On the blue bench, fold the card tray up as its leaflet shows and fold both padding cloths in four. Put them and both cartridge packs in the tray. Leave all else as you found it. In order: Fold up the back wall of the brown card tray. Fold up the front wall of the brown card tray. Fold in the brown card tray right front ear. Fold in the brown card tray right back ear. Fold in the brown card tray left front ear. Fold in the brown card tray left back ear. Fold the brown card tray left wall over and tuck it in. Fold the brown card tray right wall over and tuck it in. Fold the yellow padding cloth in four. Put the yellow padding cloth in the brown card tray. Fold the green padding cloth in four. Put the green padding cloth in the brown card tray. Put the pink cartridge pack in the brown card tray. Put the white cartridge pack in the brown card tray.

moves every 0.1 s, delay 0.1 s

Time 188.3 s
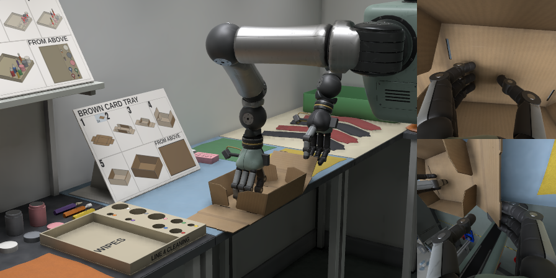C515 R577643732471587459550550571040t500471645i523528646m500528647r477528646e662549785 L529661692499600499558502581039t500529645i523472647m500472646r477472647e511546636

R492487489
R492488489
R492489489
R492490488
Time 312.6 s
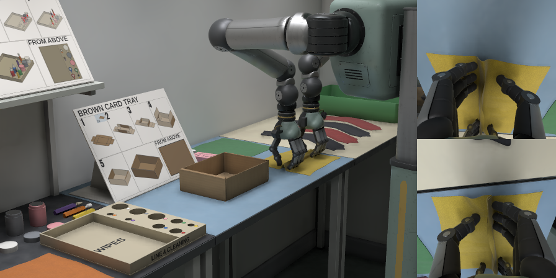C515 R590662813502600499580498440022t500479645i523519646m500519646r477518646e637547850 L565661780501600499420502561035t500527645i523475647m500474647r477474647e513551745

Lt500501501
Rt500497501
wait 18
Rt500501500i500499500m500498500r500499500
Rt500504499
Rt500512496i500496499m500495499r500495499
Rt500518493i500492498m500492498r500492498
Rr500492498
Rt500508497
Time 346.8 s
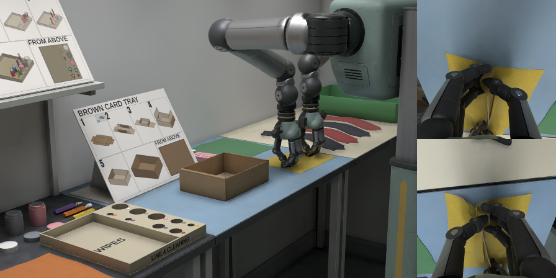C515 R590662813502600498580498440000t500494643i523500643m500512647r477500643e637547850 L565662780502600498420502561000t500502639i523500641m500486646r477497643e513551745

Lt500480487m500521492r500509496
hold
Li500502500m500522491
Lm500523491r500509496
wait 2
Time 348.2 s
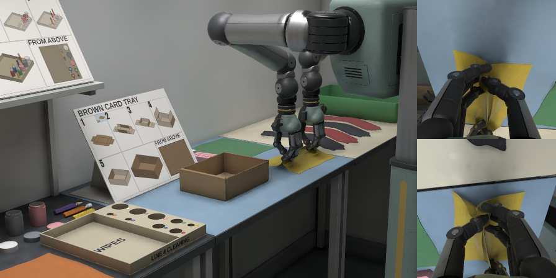C515 R590656813502600498580498439000t500495643i523500644m500512648r477502643e638543850 L565655780502600499420502561000t500500640i523500643m500485648r477498644e512546744

R500482499 L500482499501500501500t500496498
R501482499m500488495r500499500 L500482499r500501500
R501483499500500501500 L500483499
R501483499 L500483499t500496499
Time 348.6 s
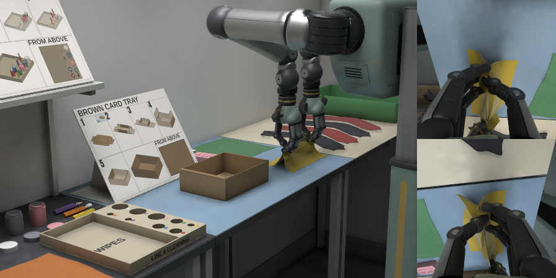C515 R590648813501600499580498440000t500495643i523501644m500512648r477502644e639538851 L564647780501600499421501561000t500500641i523499644m500485648r477497644e511541743

R500482499501501500500r500499500 L501483499
R500482499 L500483498
R500482499 L500483498r500502499
R501483499500500501500 L500483499501500501500e500486497
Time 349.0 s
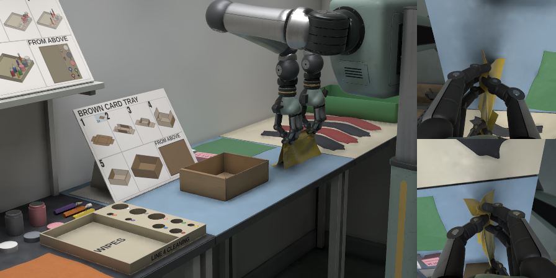C515 R590640813501600500579499439000t500495643i523501644m500512648r477502644e641534851 L564640780501600500421501561000t500500641i523499644m500485649r477497645e511536742

R501482499e505487498 L500482499e502485498
R501484499 L501484499
R500490499 L500490499
R500496499 L500496499
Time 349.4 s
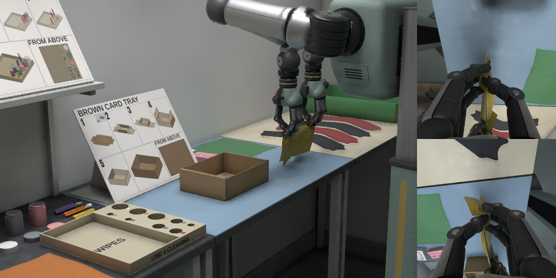C515 R590633813500600500579500439000t500495643i523501644m500512648r477502644e643528850 L565633780500600500421500561000t500500641i523499644m500485649r477497645e511531741

hold
hold
hold
R501500499
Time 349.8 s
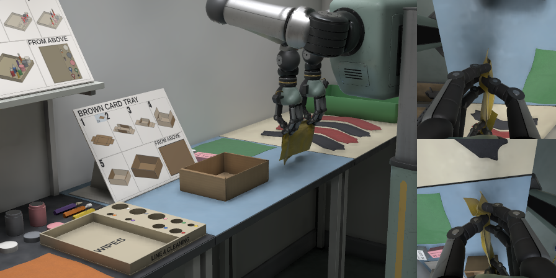C515 R590633813500600500579500439000t500495643i523501644m500512648r477502644e644528850 L565633780500600500421500561000t500500641i523499644m500485649r477497645e511530741

hold
hold
hold
hold
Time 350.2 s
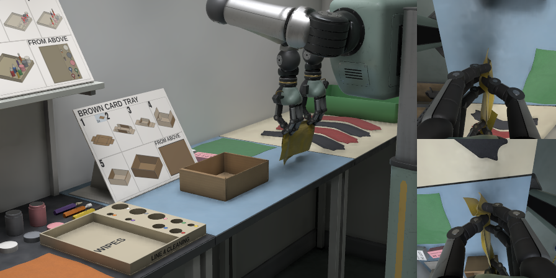C515 R590633813500600500579500439000t500495643i523501644m500512648r477502644e644528850 L565633780500600500421500561000t500500641i523499644m500485649r477497645e511530741

hold
hold
hold
hold
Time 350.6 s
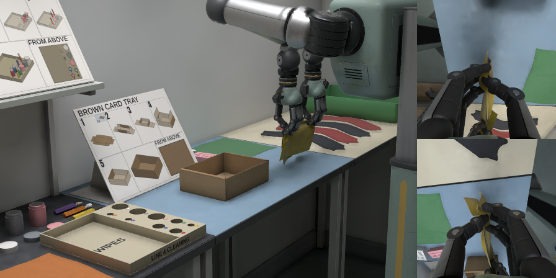C515 R590633813500600500579500439000t500495643i523501644m500512648r477502644e644528850 L565633780500600500421500561000t500500641i523499644m500485649r477497645e511530741

R505500495 L505501495
R511501491 L510502491
R513502489 L513502489
R513502489 L513502489
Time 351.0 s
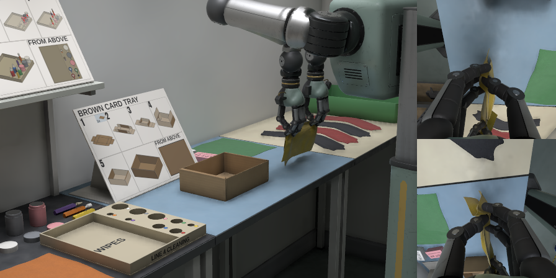C515 R593634811500600500579500439000t500495643i523501644m500512648r477502644e644528850 L567633778500600500421500561000t500500641i523499644m500485649r477497645e512531741

R513502490 L512502490
R512502490 L512502489
R512502490 L512502489
R512503490 L512502490
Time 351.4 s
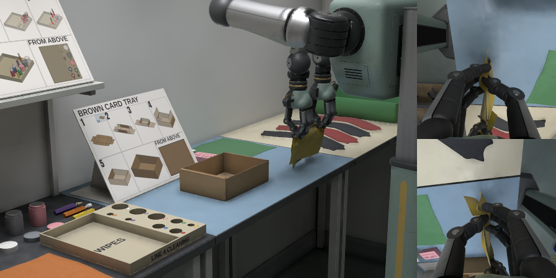C515 R598635806500600500579500439000t500495643i523501644m500512648r477502644e646530851 L573635773500600500421500561000t500500641i523499644m500485649r477497645e513532744

R508503493 L508503493
R503503497499500499500 L503503496499500499500
R498504501498500497500 L497504501498500498500
R493505505498500497500 L492505505498500497500
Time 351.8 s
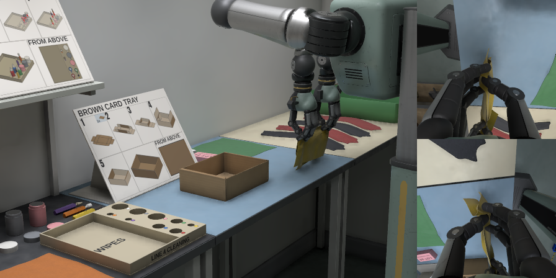C515 R601637804501600499579498439000t500495643i523501644m500512648r477502644e646531851 L576636771501600499421501561000t500500641i523499644m500485649r477497645e514534746

R490506507498500497500 L490506506498500497500
R490505507498500497500 L490506506498500497500
R491505506498500497500 L490505506498500497500
R491505506498500497500e491501498 L490505506498500497500
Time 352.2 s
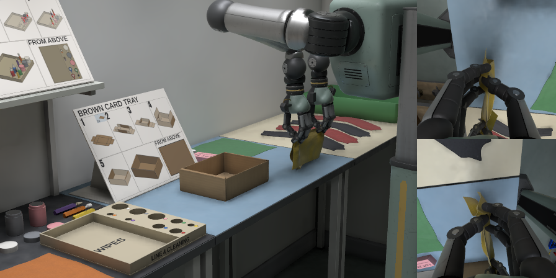C515 R597639808506600495579493439000t500495643i523501644m500512648r477502644e644533851 L571639775506600496421507561000t500500641i523499644m500485649r477497645e512536743

R491505507498500497500 L491505506498500497500
R490505507498500497500 L491506506498500497500
R491506506498500497500 L491506506498500497500
R491506506498500498500 L491506506497500497500e497501498
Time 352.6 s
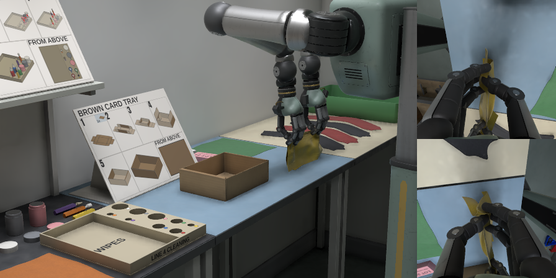C515 R592642811511599492579487440000t500496643i523501644m500512648r477502644e640534850 L567642778510599492421513561000t500500641i523499644m500485649r477497645e510538741

R492506506498500497500 L491506506497500496500
R492507506497500496500 L492507506497500496500
R492507506497500496500 L491508505497500496500
R492508506497500496500 L492508505497500496500
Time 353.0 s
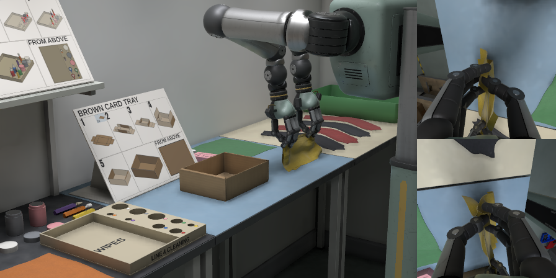C515 R589645814516598488578480440000t500496643i523501644m500512648r477502644e635536849 L563645781516598487423520560000t500500641i523499644m500485649r477497645e509540740

R492508506497500495500 L492508505497499496500
R492508506497500495500 L492508506497500495500
R492508506497500496500 L492508506497500495500
R493509505497500496500 L493508505497500496500
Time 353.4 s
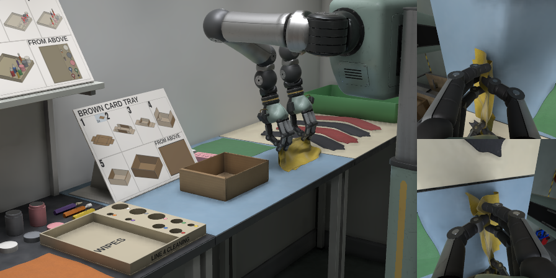C515 R585649817523596483576471442000t500496643i523501644m500513648r477502644e629539847 L559649784523596483424529558000t500500641i523499644m500485649r477497645e509543740

R493508505497500496500 L493508505497500496500
R493507506497500496500 L493507505497500496500
R493508506497500496500 L493507505497500496500
R493508505497500496500 L493508505497500496500
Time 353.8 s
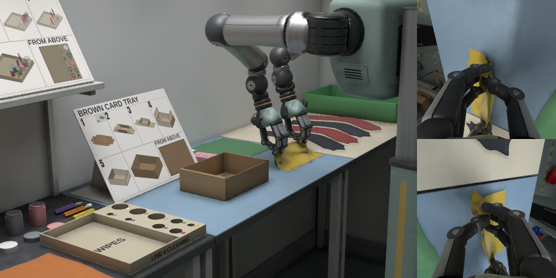C515 R582653819529593478574463444000t500496643i523501644m500513648r477502644e623543844 L556652786529593478426536557000t500500641i523499644m500485649r477497645e510547742

R493507505497500496500 L492508505497500496500
R493507505497500496500 L493508505497500496500
R493508505498500497500 L493508505497500497500
R493508505498500497500 L493507505497500497500
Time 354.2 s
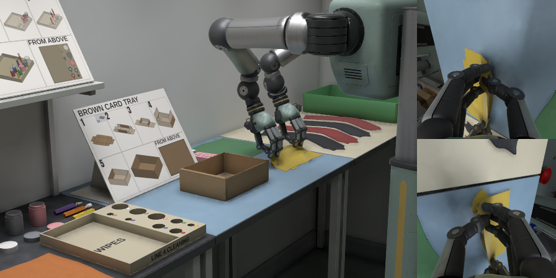C515 R578657822535590473571456446000t500496643i523501644m500513648r477502644e615547839 L553656789535590473429544555000t500500641i523499644m500485649r477497645e513550745

R493508505497500496500 L493507505497499496500
R493506505497500496500 L494507504498499496500
R496503502 L496504502499500498500
hold
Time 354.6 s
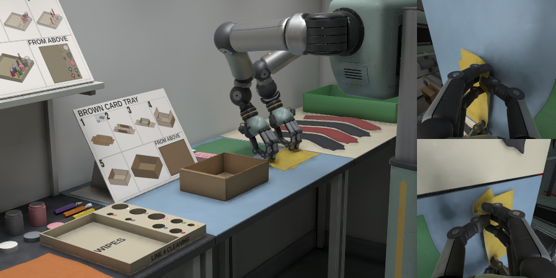C515 R575660824540586470569450448000t500496643i523501644m500513648r477502644e607552832 L550660791540587470431550553000t500500641i523499644m500485649r477497645e517554749

hold
hold
hold
hold
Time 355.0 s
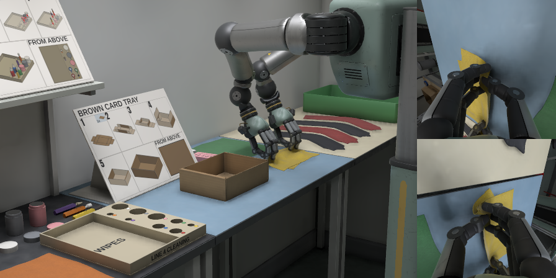C515 R575660824540587470569450448000t500496643i523501644m500513648r477502644e606552831 L550660791540587470431550553000t500500641i523499644m500485649r477497645e518554750

hold
R502498499
hold
hold
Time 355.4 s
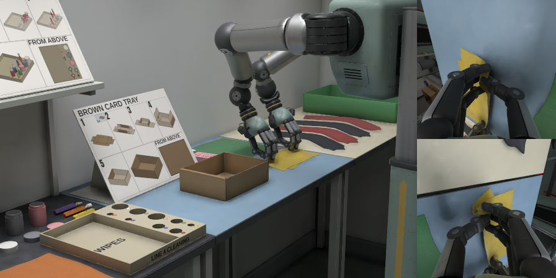C515 R575660824540587470569450448000t500496643i523501644m500513648r477502644e606552831 L550660791540587470431550553000t500500641i523499644m500485649r477497645e518554750

hold
R502499499t500507496m500488496 L501499498t500497498m500514495
R503499498t500502499i500503501m500491497r500502501 L502498498t500502501i500497502m500511497r500499501
R503498498t500493501i500509502m500498498r500508502 L502498498t500511503i500491502m500505497r500492501
R503498498t500494501i500507502m500496498r500506502 L502498498t500510504i500493503m500506498r500494502
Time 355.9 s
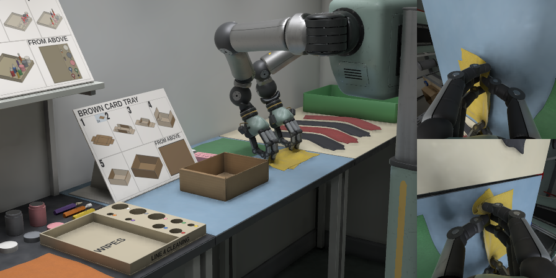C515 R575660824540587470569450448000t500495643i523502644m500512648r477503645e606552832 L550659791540587470431550553000t500501641i523498645m500486649r477497645e517554750

R503498498t500490502i500508502m500500498r500508502 L502498498t500513503i500491501m500502497r500492501
R502498498t500495501i500503501m500500499r500503501 L502498498t500509503i500497501m500502499r500497501
R502498498t500494501i500505501m500504500r500505500 L502498498t500507501i500495501m500497500r500495501
R503498498t500498500i500503500m500502500r500502500 L503498498t500502500i500498500m500498500r500498500
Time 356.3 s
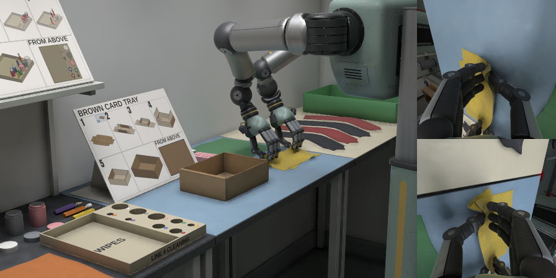C515 R576659824540587470569450448006t500487645i523510646m500511646r477510647e607552833 L550659790540587470431550553006t500514645i523489646m500490646r477489646e517553749

R503498498t500496500i500505500m500505500r500505500 L503498498t500503499i500495500m500495500r500495500
R503498497t500499500i500502500m500501500r500502500 L502498498t500500499i500499500m500498500r500499500
Rt500496500i500505500m500504500r500505500 L502498498t500503500i500496500m500496500r500496500
R502498498t500498500i500502500m500501500r500502500 L502498497t500502500i500498500m500498500r500498500
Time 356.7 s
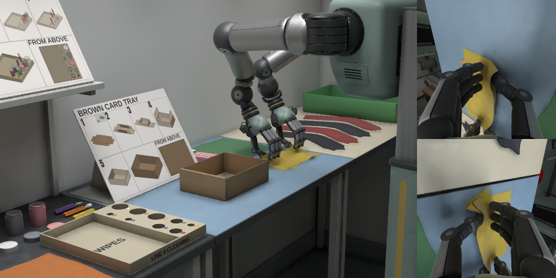C515 R577659823540587470569450448012t500484645i523514646m500514646r477514647e608551833 L551658790540587470431550553012t500516645i523486647m500486646r477486647e516553749

Rt500495500i500505500m500505500r500505500 Lt500505500i500495500m500495500r500495500
Rt500493500i500507500m500507500r500507500 Lt500508500i500493500m500492500r500493500
Rt500493500
hold
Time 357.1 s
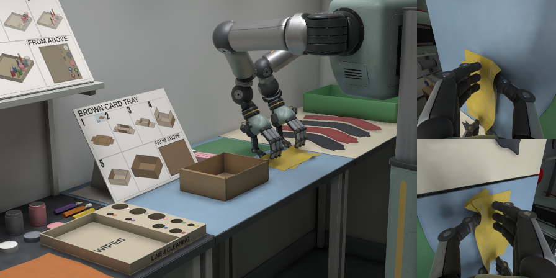C515 R577658823540587470569450448023t500479645i523520646m500520646r477520647e609551834 L551658790540587470431550553024t500521645i523480647m500480646r477480647e516553748

L502499499i500498500
L501499499
R499496500 L499496501
R497493502 L496493503
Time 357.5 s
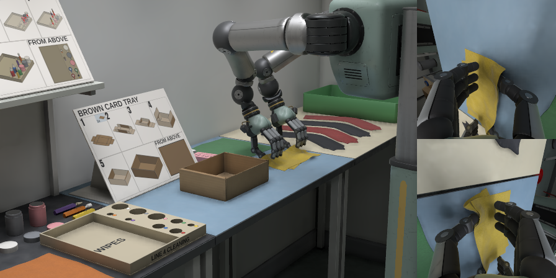C515 R577658823540587470569450448029t500475645i523523646m500522646r477523647e609551834 L551658790540587470431550553030t500525645i523477647m500477646r477477647e516553748

R495491504 L495491504
R494490504 L494490504
R494487504 L493488504
R495485505501500501500 L494485503501500501500
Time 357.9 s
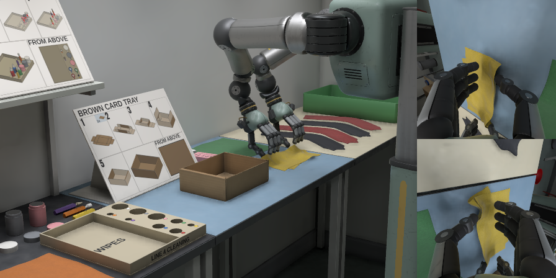C515 R574655825540587470569450448029t500475645i523523646m500522646r477523647e607549832 L549654792540587470431550553030t500525645i523477647m500477646r477477647e517551749

R497480503504500504500 L496481503503500504500
R498476501506500507500 L497477502505500508500
R499473501506500509500 L498473501507500509500
R499474501506500508500 L499474501507500508500
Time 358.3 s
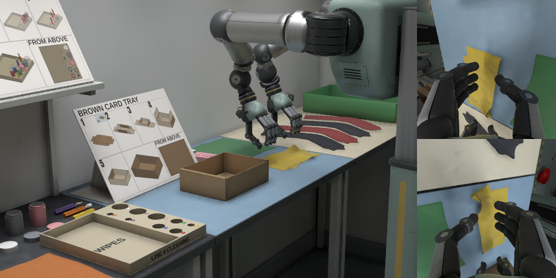C515 R572646827533591475572459445030t500475645i523523646m500522646r477523647e611542836 L546646794533591475428541555030t500525645i523477647m500477646r477477647e514544747

R499483500504500505500 L499484500504500505500
L499495499
hold
hold
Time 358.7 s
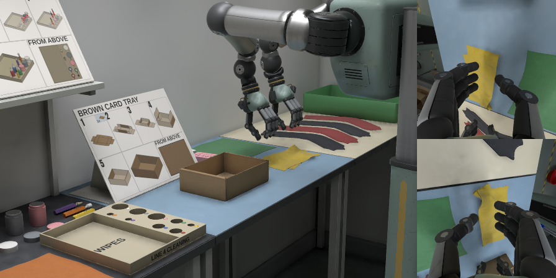C515 R572640827527594480575466443030t500475645i523523646m500522646r477523647e617536840 L546640794527594480425534557030t500525645i523477647m500477646r477477647e511539743

Li500499500r500499500
Lt500507503i500488502m500493503r500489503
R501499499 Lt500524505i500463503m500477504r500463503
Lt500537503i500437492m500460502r500437492
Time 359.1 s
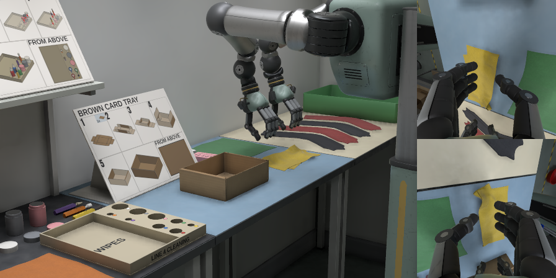C515 R572640827527594479575466443030t500475645i523523646m500522646r477523647e617536840 L546640794527594479425534557037t500528646i523471648m500473648r477471649e511539743

Lt500542499i500435481m500458498r500435481
Lt500530496m500470496
L501499499t500519495i500481488r500481489
Lt500510496i500492494r500491493
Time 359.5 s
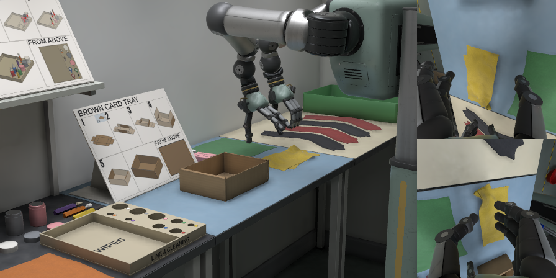C515 R571640827527594479575466443030t500475645i523523646m500522646r477523647e617536840 L546640794527594479425534557121t500568648i523403634m500429648r477404634e511539743

Li500495496
Ri500501500m500501500r500501500
Rt500493503i500511503m500508503r500511502 Lr500497498
Rt500476505i500538503m500524505r500538503
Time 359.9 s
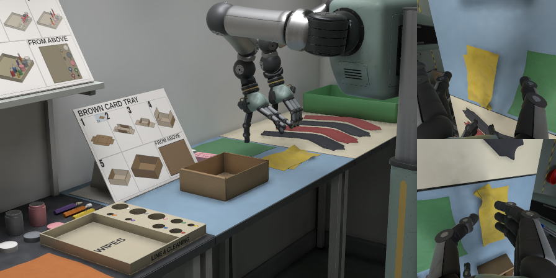C515 R571640827527594479575466443030t500475645i523523647m500523646r477523647e617536840 L546640794527594479425534557126t500575645i523398629m500426647r477400631e511539743

Rt500463503i500563492m500540502r500564492 Lr500498498
Rt500458498i500565481m500542497r500560485
Rm500530495
Rt500481496r500517490
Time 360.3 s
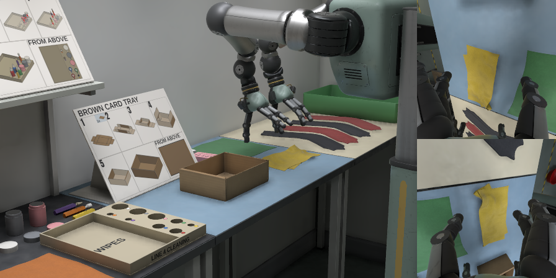C515 R571640827527594479575466443108t500439649i523589639m500564649r477586641e617536840 L546640794527594479425534557126t500576645i523397629m500426647r477397629e511539743

Rt500489497i500508493r500511492
Rt500494498r500508493
Rt500499499m500498500r500506495 Lt500497501m500501500
R504501498501500501500t500502501i500501499m500495502 L502501496501500501500m500504501r500501501
